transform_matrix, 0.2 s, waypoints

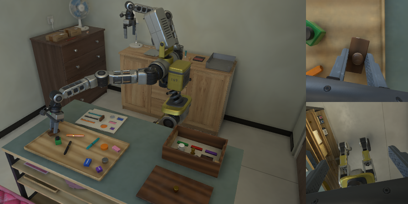R 390 -103 1246, 0 0 -100, 0 -100 0, 110. L 429 707 873, 7 25 -97, 96 -27 0, 31. Base. Camera -554 1466 1747, 36 -78 -51, -90 -44 4
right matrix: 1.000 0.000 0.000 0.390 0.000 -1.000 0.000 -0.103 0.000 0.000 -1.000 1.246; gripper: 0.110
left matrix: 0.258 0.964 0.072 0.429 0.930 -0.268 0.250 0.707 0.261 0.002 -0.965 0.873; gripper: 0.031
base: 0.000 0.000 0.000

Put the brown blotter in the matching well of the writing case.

left matrix: 0.258 0.964 0.072 0.421 0.931 -0.267 0.250 0.705 0.260 0.002 -0.966 0.904; gripper: 0.021
